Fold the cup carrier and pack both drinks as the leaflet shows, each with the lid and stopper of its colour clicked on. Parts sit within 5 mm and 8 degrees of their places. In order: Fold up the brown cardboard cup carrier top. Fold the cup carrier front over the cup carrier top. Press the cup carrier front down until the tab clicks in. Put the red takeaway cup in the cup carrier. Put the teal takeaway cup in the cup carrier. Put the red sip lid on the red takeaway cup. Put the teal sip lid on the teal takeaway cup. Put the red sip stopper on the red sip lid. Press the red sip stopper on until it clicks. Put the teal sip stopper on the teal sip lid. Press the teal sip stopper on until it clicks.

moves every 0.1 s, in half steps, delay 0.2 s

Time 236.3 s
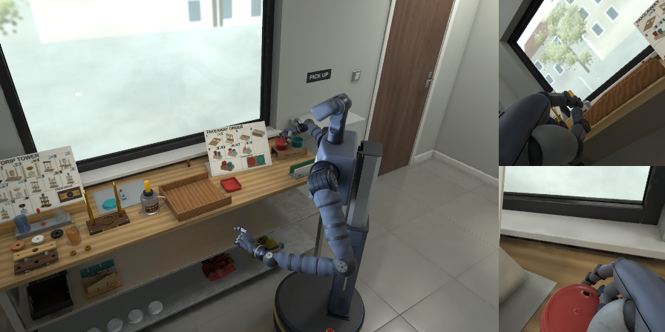C531 R559775797446579470450499586058t520497625i517595625m506544566r490542559l479541553e630751720 L490793568445566551543575450000t533422594i528390621m506460564r490463559l478462554e594759499

R500486500t500507501i499494501
R500488500t501505500m500500501
R500486500
R500490500t501504500i500496500r500500501
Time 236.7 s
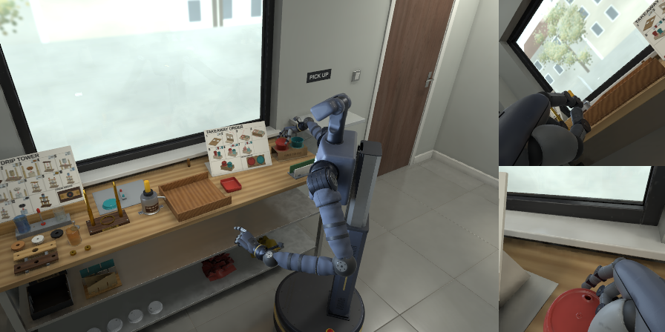C531 R559772797447579469450500586053t516500625i515591626m506544565r490542558l479541553e631750721 L490793568445566551543575450000t533422594i528390621m506460564r490463559l478462554e594759499

R500494500
Rt498502500i500497500
Rt498503500i500497500
Ri500497500
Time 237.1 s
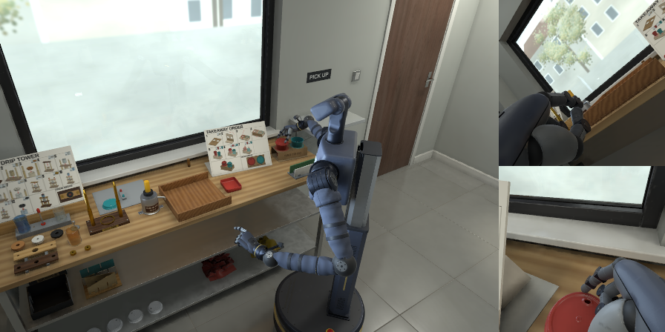C531 R559770797447579469450500586047t518504625i515588626m506544566r490542559l479541553e631750721 L490793568445566551543575450000t533422594i528390621m506460564r490463559l478462554e594759499

hold
Rt499503500i500497500
hold
R500500500t500501500i500499500l500500501
